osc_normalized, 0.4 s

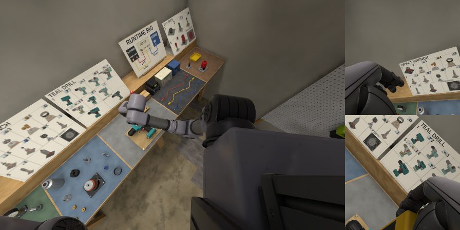R 464 -347 1097, 0 -2 -100, 96 -28 1, 35, tips 4 21 123, 22 69 125, 5 73 126, -13 77 122, -32 66 109. L 621 -50 1498, 0 0 -100, -100 0 0, 96, tips 15 12 123, 26 -105 124, 5 -106 125, -16 -106 122, -40 -102 103. Base. Head -83 62. Camera 168 -63 1723, 6 -46 -89, -99 -12 0

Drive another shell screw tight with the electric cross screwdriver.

[0.007, -0.007, -0.038, 0.000, 0.000, 0.000, 0.59, 0.000, 0.000, 0.000, 0.000, 0.000, 0.000, 0.000, 0.000, 0.000, 0.000, 0.000, 0.000, 0.000, 0.000, 0.000, 0.000, 0.000, 0.000, 0.000, 0.000, 0.000, -1.00, 0.000, 0.000, 0.000, 0.000, 0.000, 0.000, 0.000, 0.000, 0.000, 0.000, 0.000, 0.000, 0.000, 0.000, 0.000, 0.000, 0.000, 0.000, 0.000, 0.000]
